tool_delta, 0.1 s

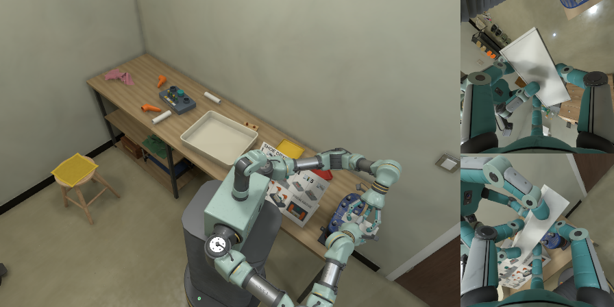R 581 1072 559, 64 51 58, -26 85 -46, 42, tips 0 -32 147, 21 14 148, -27 15 147. L 593 1059 576, -29 83 -47, 64 53 56, 73, tips 0 40 146, 40 -24 147, -40 -24 147. Base. Camera 1429, 4 75 66, 100 -5 0

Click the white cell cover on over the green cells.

R500500500500500500484t500501499i493494499m500500500 L500500500500500500485t500493499i495506499m504505499 B500500500
